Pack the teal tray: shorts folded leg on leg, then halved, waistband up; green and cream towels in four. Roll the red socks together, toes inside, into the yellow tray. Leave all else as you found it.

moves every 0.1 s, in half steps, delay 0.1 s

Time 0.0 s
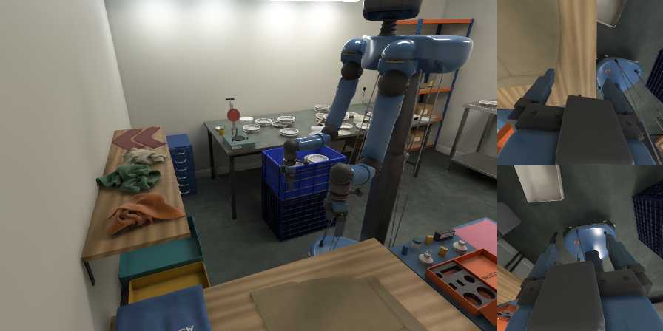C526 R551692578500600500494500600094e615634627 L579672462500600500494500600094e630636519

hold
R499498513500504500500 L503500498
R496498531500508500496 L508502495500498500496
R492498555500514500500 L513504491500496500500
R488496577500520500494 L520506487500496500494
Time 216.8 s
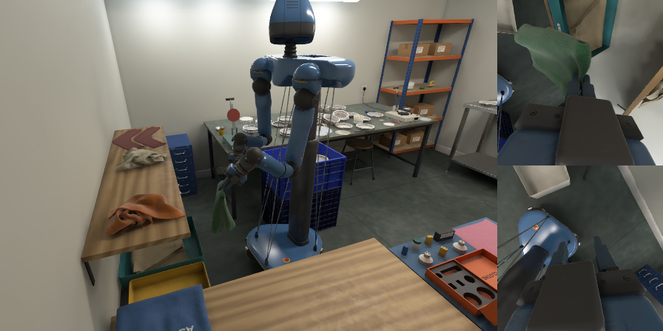C526 R473696617485598485403489522051e524663690 L461664522433574500426433500008e552662570

B516493499
B506497500
B503498500
B509495501
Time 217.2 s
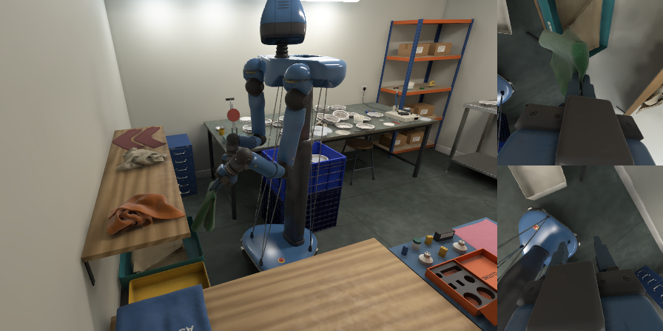C526 R465697617485598485403489523051e515663690 L454665522433574500426433500008e543662569

B518489502
B526483502
B532480502
B535478503
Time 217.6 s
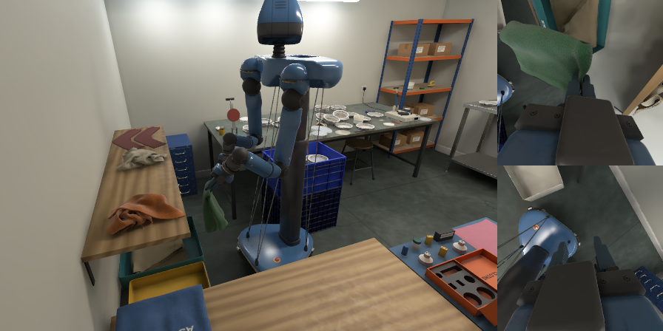C526 R457696617485598485403488522051e507663691 L446664522433574500426433500008e535662570

B535478503
B532479503
B528482503
B524485503
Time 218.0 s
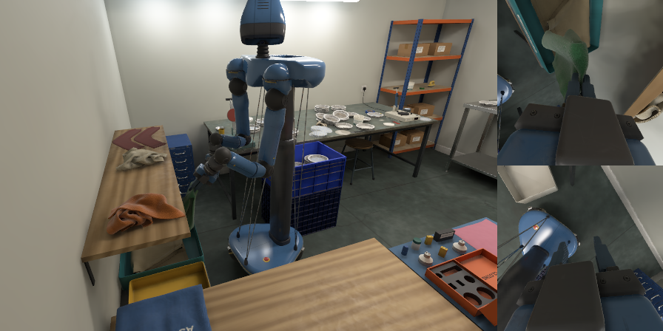C526 R438696618485598485403489521051e488663692 L428664523433574499426433499008e518662571

B518489501
B510494500
B504497502
B506495511
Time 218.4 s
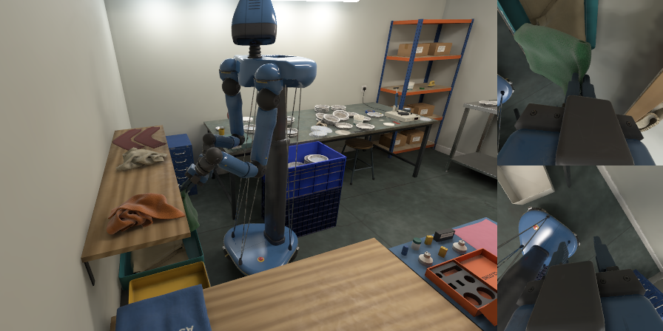C526 R430697618486598485403489521051e478663692 L420665523433575499425433499008e508662572

B513488523
B522481536
B530475546
B535471553
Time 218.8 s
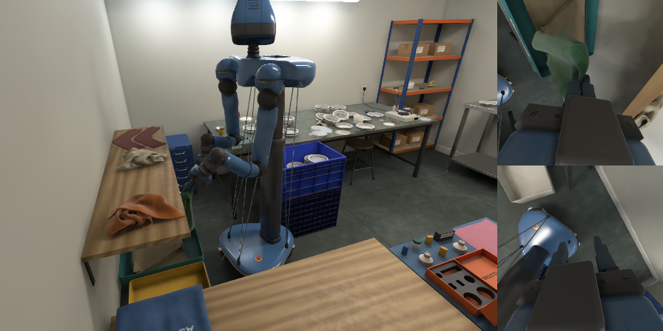C526 R426696613486598484402488512051e468663691 L424664517433574493427433493008e506662573

B537469556
B536470556
B533473553
B528477547
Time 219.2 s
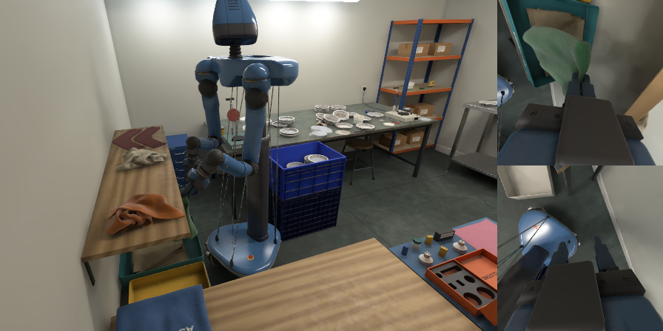C526 R409697601490598482401489495051e440663686 L424664507436574482428433481008e498662576

B522482537
B514488524
B506495511
hold
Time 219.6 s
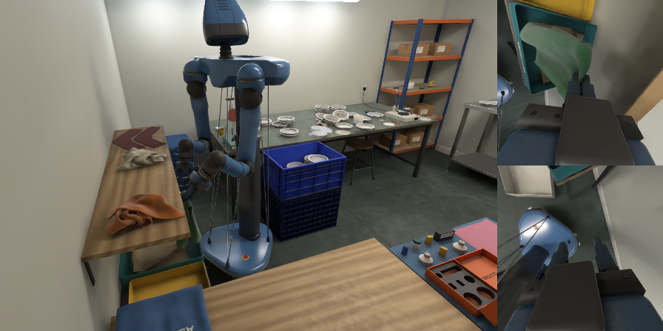C526 R403697593492598481402489486051e423663679 L427665500438574476430433474008e493662577

hold
hold
hold
hold
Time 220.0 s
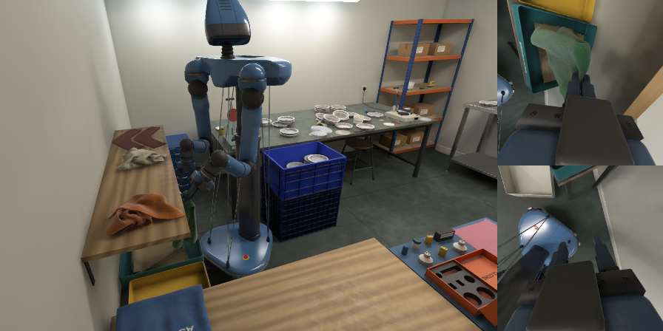C526 R405696593491598481402488486051e423663679 L429664501437574476431433474008e493662577

hold
hold
hold
hold
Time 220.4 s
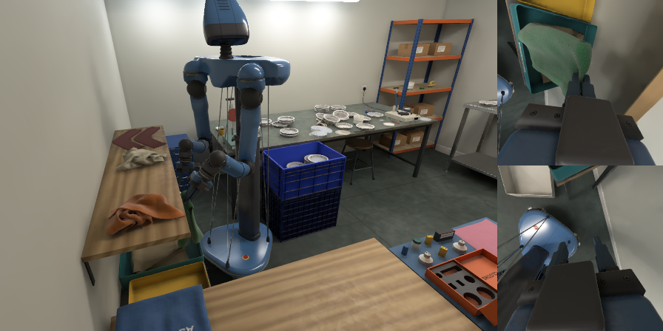C526 R404696593492598481402489486051e423663679 L427664500438574476430433474008e493662577

hold
hold
hold
hold
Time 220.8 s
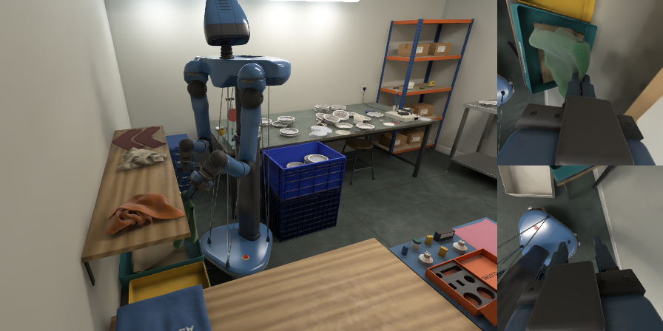C526 R404696593492598481402489486051e423663679 L428664500438574476431433474008e493662577

hold
hold
hold
hold
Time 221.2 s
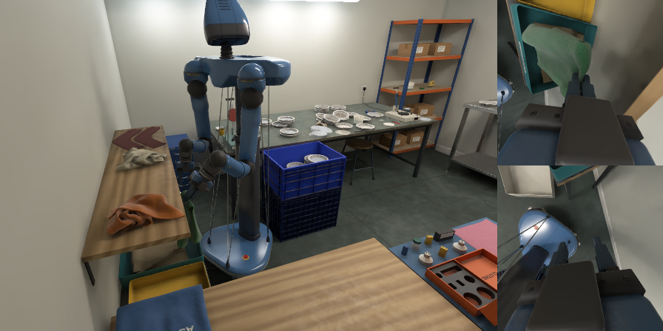C526 R404696593492598481402489486051e423663679 L428664500437574476431433474008e493662577

hold
hold
hold
hold
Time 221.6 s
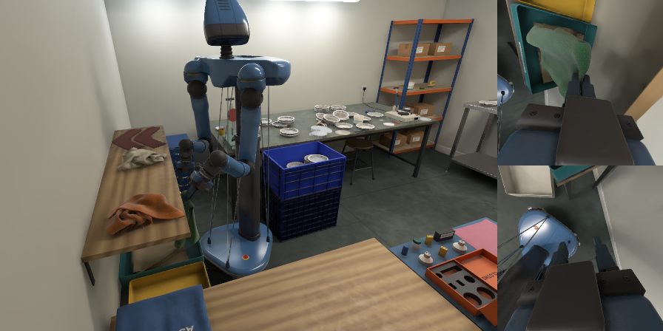C526 R404696593492598481402489486051e423663679 L428664500438574476431433474008e493662577

hold
hold
hold
hold
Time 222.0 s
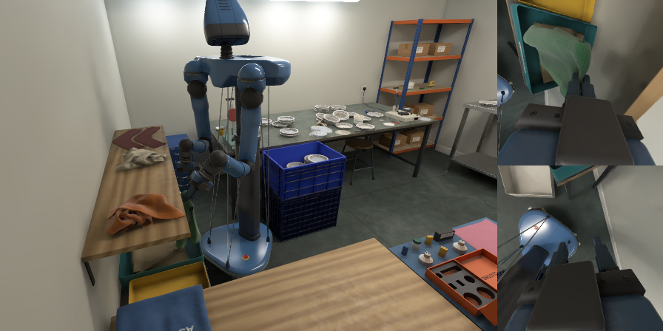C526 R404696593492598481402489486051e423663679 L428664500438574476431433474008e493662577

hold
hold
hold
hold
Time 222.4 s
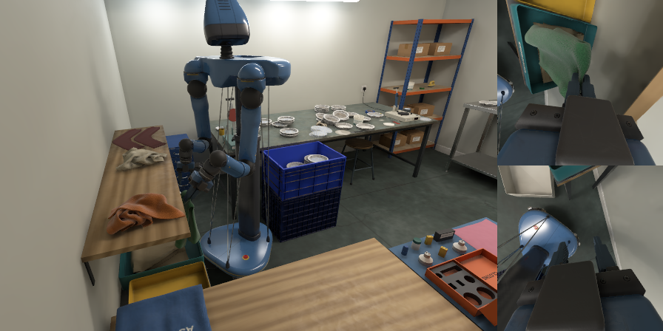C526 R404696593492598481402489486051e423663679 L428664500437574476431433474008e493662577

hold
hold
hold
hold
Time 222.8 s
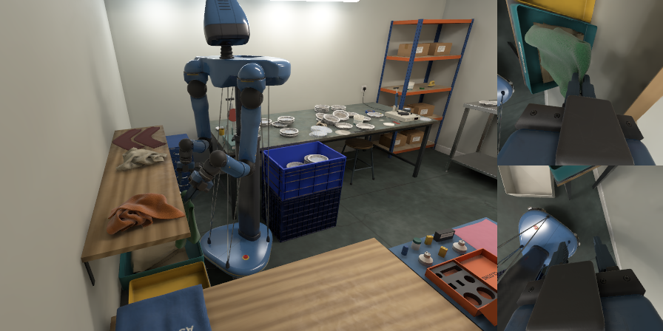C526 R404696593492598481402489486051e423663679 L428664500438574476431433474008e493662577

hold
hold
hold
hold
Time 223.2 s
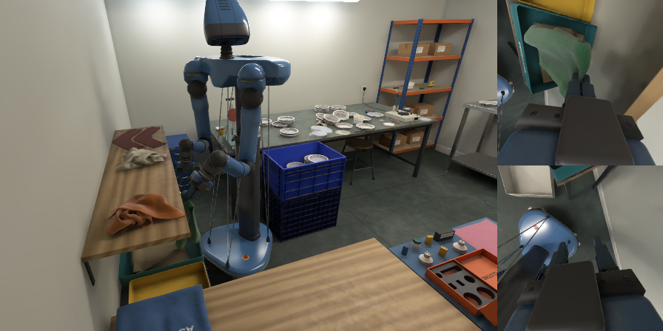C526 R404696593492598481402489486051e423663679 L428664500438574476431433474008e493662577

hold
hold
hold
hold
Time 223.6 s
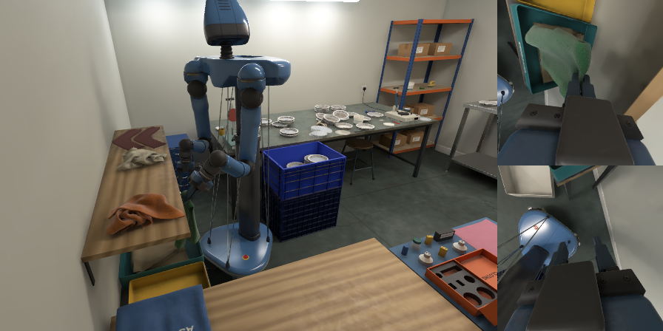C526 R404696593492598481402489486051e423663679 L428664500438574476431433474008e493662577

hold
hold
hold
hold
R500502500 L500502500
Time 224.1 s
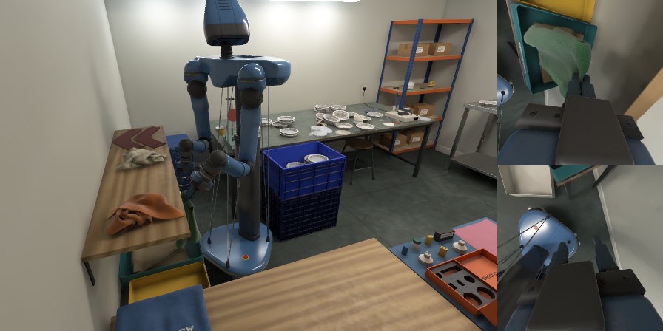C526 R404696593492598481402489486051e423663679 L428664500438574476431433474008e493662577

R500512500e500514500 L500512500e500514500
R500530500e500532500 L500528500e500532500
R500542500e500542500 L500542500e500542500
R500544500e501542502 L500544500e501542502
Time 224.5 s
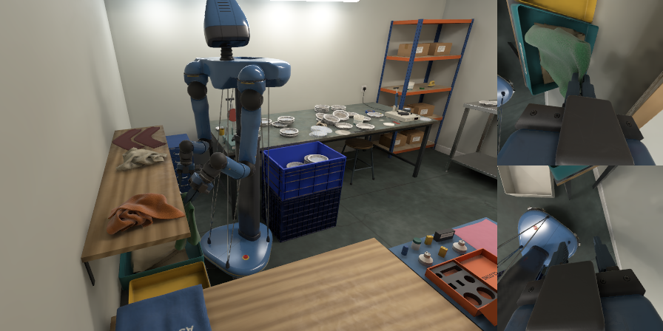C526 R404700593492598481402489486051e423667679 L428668500438574476431433474008e493665577

R500538500e500540500 L500538500e500540500
R501526502e499532498 L500524500e499532498
L501508502
L501500502
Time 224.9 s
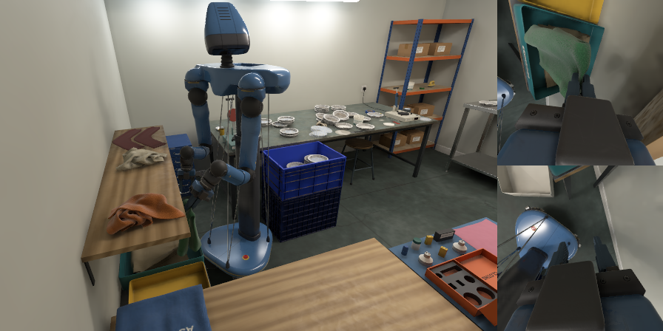C526 R404708593492598481402489486051e423675679 L428676500437574476431433474008e493674577

hold
hold
hold
hold
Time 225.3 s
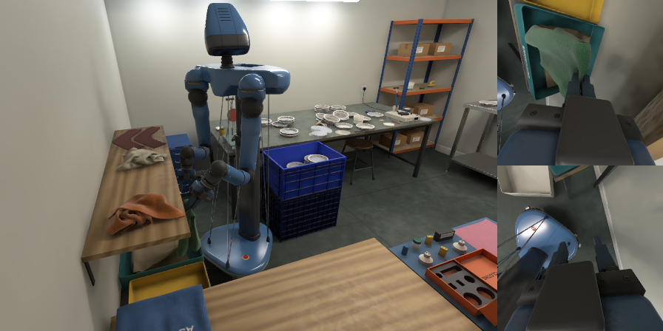C526 R404708593492598481402489486051e423675679 L428676500437574476431433474008e493674577

hold
hold
hold
hold
